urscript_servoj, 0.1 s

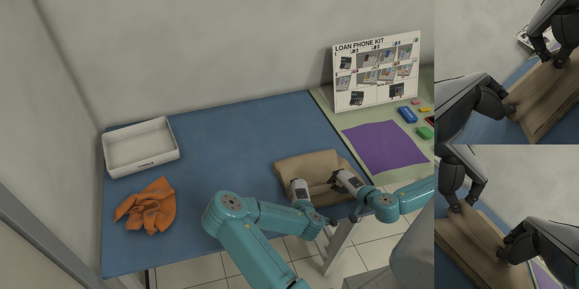R joints 89 38 -105 128 -2 -80 99, 539 -82 850, 50 10 -86, 85 13 51, 2, tips 18 35 125, 21 53 126, 3 50 126. L joints 107 26 -124 125 5 -80 118, 543 56 849, 49 -11 -86, -85 15 -50, 0, tips 16 -36 124, 22 -51 126, 5 -49 125. Torso joints 201. Base. Camera 19 415 1781, 66 -11 -75, -23 -97 -6
servoj([1.5557, 0.6557, -1.8306, 2.2295, -0.0408, -1.4009, 1.7339]) # right
rq_move(250) # right
set_thumb([0.018, 0.035, 0.125]) # right
set_index([0.021, 0.053, 0.126]) # right
set_middle([0.003, 0.050, 0.126]) # right
servoj([1.8733, 0.4480, -2.1597, 2.1731, 0.0799, -1.3985, 2.0564]) # left
rq_move(255) # left
set_thumb([0.016, -0.036, 0.124]) # left
set_index([0.022, -0.051, 0.126]) # left
set_middle([0.005, -0.049, 0.125]) # left
set_torso([0.201])
set_base([0.000, 0.000, 0.0000])

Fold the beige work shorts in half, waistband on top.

servoj([1.5639, 0.6544, -1.8385, 2.2273, -0.0373, -1.3997, 1.7387]) # right
rq_move(254) # right
set_thumb([0.021, 0.074, 0.104]) # right
set_index([0.018, 0.023, 0.110]) # right
set_middle([0.006, 0.034, 0.117]) # right
servoj([1.8727, 0.4477, -2.1613, 2.1697, 0.0801, -1.3969, 2.0552]) # left
set_thumb([0.020, -0.074, 0.104]) # left
set_index([0.018, -0.024, 0.111]) # left
set_middle([0.005, -0.036, 0.117]) # left
